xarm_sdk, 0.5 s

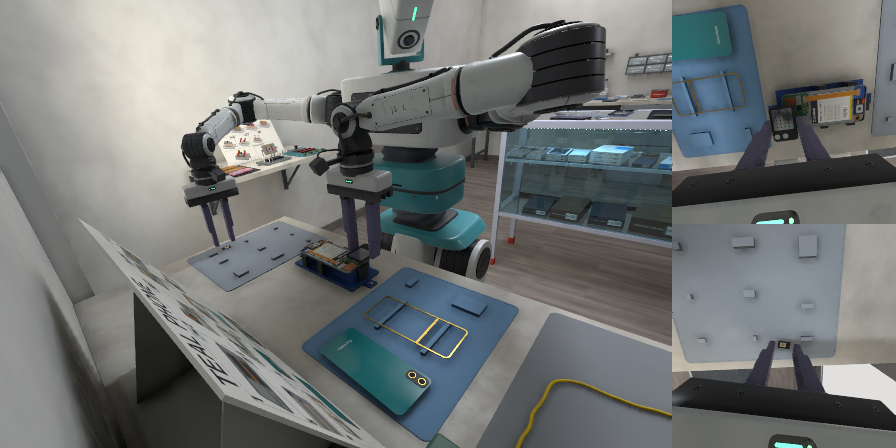R 471 -326 29, 0 0 -100, 98 -20 0, 33. L 356 91 73, 0 1 -100, 0 -100 -1, 46. Base. Camera 798 489 393, -63 -67 -40, -70 71 -10
right.set_servo_cartesian([470.6, -326.0, 29.2, 180.0, 0.0, 78.4])
right.set_gripper_position(219)
left.set_servo_cartesian([355.8, 90.8, 72.9, -179.5, 0.2, 0.3])
left.set_gripper_position(305)
base.move(0.0, 0.0, 0.0)

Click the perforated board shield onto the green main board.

right.set_servo_cartesian([470.6, -325.9, 29.4, 180.0, -0.1, 78.4])
left.set_servo_cartesian([369.2, 62.7, 57.7, -179.9, 0.1, -0.5])
left.set_gripper_position(246)
